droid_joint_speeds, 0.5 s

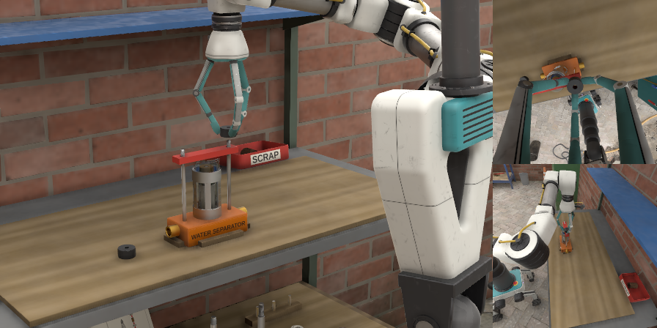R joints 111 41 -85 105 106 -101 -146, 578 -158 227, -1 0 -100, -85 -53 0, 27, tips 0 -20 198, 18 10 199, -17 10 199. Torso joints 286. Base. Camera -491 1066 637, 61 -74 -29, -77 -64 -1

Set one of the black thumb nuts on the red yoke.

[-0.02, 0.00, -0.01, 0.00, -0.02, 0.01, 0.00, 0.93, 0.000, 0.000, 0.000, 0.000, 0.000, 0.000, 0.000, 0.000, 0.000, 0.000, 0.000, 0.000, 0.000]
